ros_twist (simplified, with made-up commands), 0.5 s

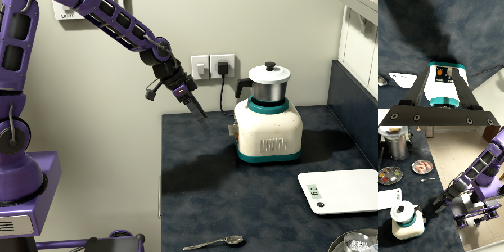R 511 187 133, 50 0 -86, -1 100 -1, 52. Camera 435 -931 727, 3 88 -48, 100 -5 -4

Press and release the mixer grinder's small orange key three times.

twist: {linear: {x: -0.009, y: 0.000, z: 0.010}, angular: {x: 0.00, y: 0.01, z: 0.00}}
gripper: {position: 0.080}
